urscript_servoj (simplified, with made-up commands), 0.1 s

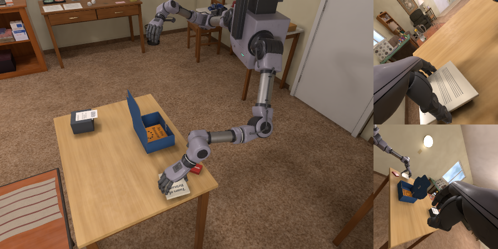R joints 20 68 114 114 -64 -44, 492 -331 1107, 29 35 -89, 34 83 44, 30, tips 15 24 125, 22 69 126, 5 69 125, -13 70 121, -33 70 109. L joints 9 35 86 31 -57 6, 533 516 793, 3 1 -100, -99 -14 -3, 96, tips 15 15 122, 25 -101 125, 5 -100 125, -16 -101 122, -38 -93 107. Torso joints 422. Base. Camera 637 1200 1702, -17 -75 -64, -98 21 2
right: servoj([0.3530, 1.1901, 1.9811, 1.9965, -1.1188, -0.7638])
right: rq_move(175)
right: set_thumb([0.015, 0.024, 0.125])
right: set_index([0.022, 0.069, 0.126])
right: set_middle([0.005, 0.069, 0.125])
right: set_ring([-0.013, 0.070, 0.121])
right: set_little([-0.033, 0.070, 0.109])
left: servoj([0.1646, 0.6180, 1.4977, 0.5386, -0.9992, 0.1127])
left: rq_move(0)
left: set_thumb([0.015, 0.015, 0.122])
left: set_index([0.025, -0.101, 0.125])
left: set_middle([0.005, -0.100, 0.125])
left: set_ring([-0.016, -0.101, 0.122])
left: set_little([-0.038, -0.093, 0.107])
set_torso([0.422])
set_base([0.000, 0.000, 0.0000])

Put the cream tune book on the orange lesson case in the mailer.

right: set_index([0.023, 0.069, 0.126])
right: set_ring([-0.013, 0.069, 0.121])
left: servoj([0.1615, 0.6729, 1.5877, 0.5673, -1.0728, 0.1662])
left: rq_move(29)
left: set_thumb([0.015, -0.006, 0.126])
left: set_index([0.024, -0.087, 0.128])
left: set_middle([0.005, -0.091, 0.126])
left: set_ring([-0.016, -0.098, 0.122])
